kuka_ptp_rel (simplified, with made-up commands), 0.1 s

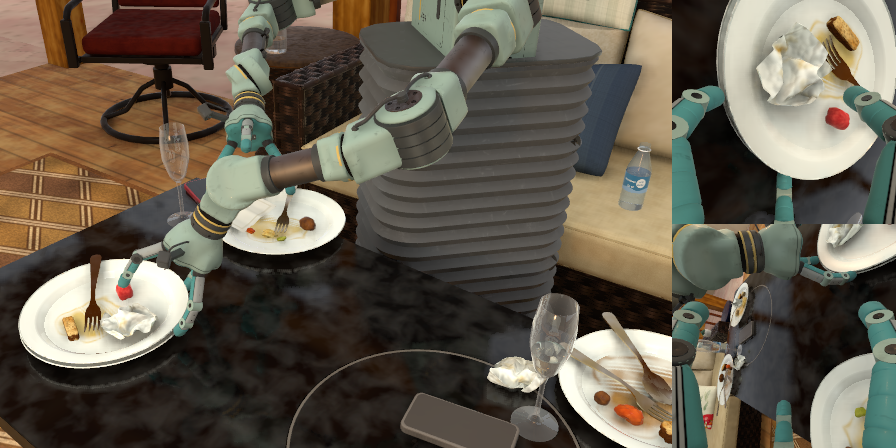R joints 76 8 -102 84 101 -13 161, 495 234 172, 9 90 -43, -5 -43 -90, 142, tips 0 -82 147, 71 41 147, -71 41 146. L joints 67 51 -88 72 -126 47 12, 651 400 48, 52 -5 -85, 85 -9 52, 121, tips 0 68 146, 59 -34 146, -60 -34 146. Torso joints 243. Camera 549 1342 724, -16 -85 -51, -98 18 1

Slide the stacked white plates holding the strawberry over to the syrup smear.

R: PTP_REL {A1 0.06, A2 -0.01, A3 -0.07, A4 0.04, A5 -0.09, A6 0.07, A7 0.11}
L: PTP_REL {A1 0.00, A2 1.49, A3 0.06, A4 2.54, A5 -1.21, A6 0.21, A7 1.49}
L: GRIP(133.2)
L: SET_thumb({thumb_x 0.0, thumb_y 6.0, thumb_z 0.5})
L: SET_index({index_x 7.5, index_y -4.4, index_z 0.0})
L: SET_middle({middle_x -7.1, middle_y -4.3, middle_z 0.0})
